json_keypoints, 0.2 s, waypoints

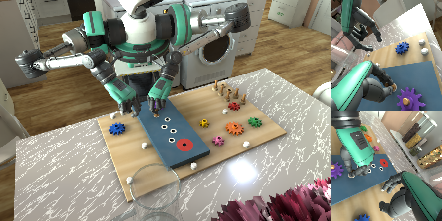R 522 -127 904, 0 0 -100, 71 71 0, 27, tips 15 26 124, 24 68 125, 6 68 125, -10 40 66, -21 39 60. L 465 -13 840, 3 -1 -100, -65 76 -3, 2, tips 16 -37 124, 24 -51 126, 7 -56 126, -11 -43 56, -22 -42 51. Base. Camera 1172 -166 1447, -74 20 -65, 27 96 0
{"right": {"points": [521.6, -127.8, 1023.8, 504.9, -144.0, 903.7, 538.4, -110.4, 903.9], "thumb": [14.9, 25.8, 124.3], "index": [23.6, 68.3, 125.3], "middle": [6.4, 68.1, 125.2], "ring": [-9.8, 40.4, 66.3], "little": [-21.1, 39.4, 59.7]}, "left": {"points": [461.2, -11.7, 960.4, 458.2, -5.1, 840.1, 472.3, -21.6, 840.8], "thumb": [15.5, -37.0, 124.2], "index": [24.3, -51.1, 125.5], "middle": [6.5, -56.4, 125.5], "ring": [-10.5, -43.1, 55.9], "little": [-22.0, -42.0, 50.7]}, "base": [0.0, 0.0, 0.000]}

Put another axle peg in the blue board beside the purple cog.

{"right": {"points": [521.5, -127.9, 1023.7, 504.8, -144.2, 903.6, 538.4, -110.5, 903.8], "thumb": [15.1, 26.0, 124.3], "middle": [6.4, 67.8, 125.1], "ring": [-9.8, 39.7, 65.6], "little": [-21.7, 39.4, 58.9]}, "left": {"points": [461.6, -11.3, 958.8, 458.1, -4.0, 838.5, 473.3, -21.9, 839.2], "thumb": [15.4, -36.2, 124.2], "index": [24.1, -51.7, 125.3], "middle": [6.7, -57.3, 125.4], "ring": [-10.8, -43.4, 55.8], "little": [-21.3, -41.2, 51.4]}, "base": [0.0, 0.1, 0.000]}
